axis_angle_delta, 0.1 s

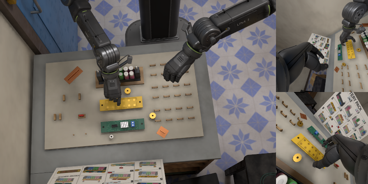R 527 -225 80, -1 -5 -100, 100 6 -1, 39, tips 12 4 105, 12 75 105, 5 36 62, -8 34 56, -18 33 50. L 543 -19 281, 19 -11 -98, -52 83 -20, 11, tips 12 -23 105, 13 -56 106, 5 -37 62, -8 -34 55, -18 -33 50. Base. Camera 960 -101 1364, -32 -3 -95, 7 100 -6

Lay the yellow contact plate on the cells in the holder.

right position: 1.8 0.7 -1.7; rotation: 0.65 -0.15 -0.75 4.0; gripper: 3.9; thumb: 0.0 0.0 0.0; middle: 0.0 0.0 0.0; ring: 0.0 0.1 -0.1; little: 0.1 0.0 -0.1
left position: 0.0 0.0 0.0; gripper: 1.1; thumb: 0.0 0.0 0.0; index: 0.0 0.0 0.0; middle: 0.0 0.0 0.0; ring: 0.0 0.0 0.0; little: 0.0 0.0 0.0
base: 0.0 0.0 0.0
